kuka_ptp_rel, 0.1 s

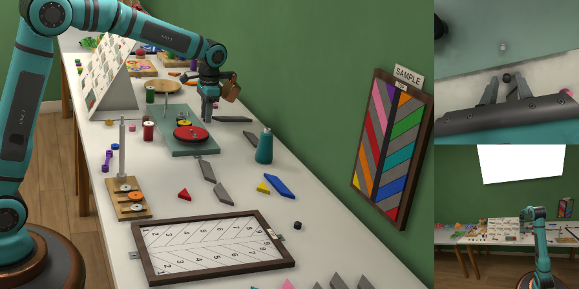R joints 5 11 99 0 69 13, 751 -58 17, 0 0 -100, 31 95 0, 36. Base. Camera -290 -1435 690, 57 71 -41, 80 -59 8

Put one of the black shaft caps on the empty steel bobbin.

PTP_REL {A1 -0.01, A2 0.02, A3 0.00, A4 0.01, A5 0.06, A6 0.00}
GRIP(0.0)
